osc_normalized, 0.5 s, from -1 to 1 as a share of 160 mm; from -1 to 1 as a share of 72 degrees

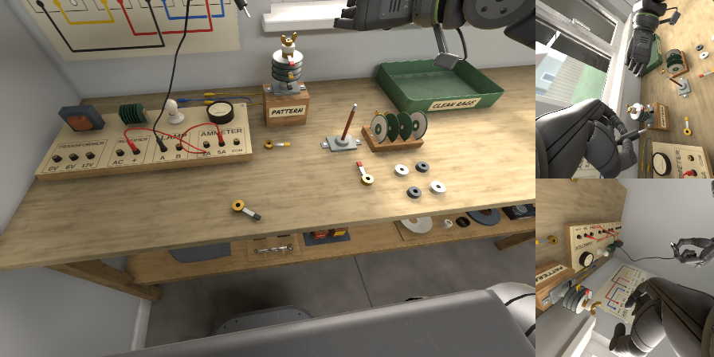R 559 -234 324, 91 -2 -41, 2 100 0, 14, tips 14 21 91, 14 58 91, 5 37 62, -8 34 56, -18 33 50. L 494 -23 387, 29 18 -94, -64 76 -5, 2, tips 15 -28 90, 15 -48 92, 5 -37 53, -8 -36 47, -18 -35 43. Base. Camera 126 -12 482, 58 -9 -81, -15 -99 0

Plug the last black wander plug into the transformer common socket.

[-0.006, -0.003, 0.002, 0.000, 0.000, 0.000, 0.64, 0.000, 0.000, 0.000, 0.000, 0.000, 0.000, 0.000, 0.000, 0.000, 0.000, 0.000, 0.000, 0.000, 0.000, 0.000, -0.005, -0.003, 0.002, 0.000, 0.000, 0.000, 1.00, 0.000, 0.000, 0.000, 0.000, 0.000, 0.000, 0.000, 0.000, 0.000, 0.000, 0.000, 0.000, 0.000, 0.000, 0.000, 0.025, -0.007, 0.034]
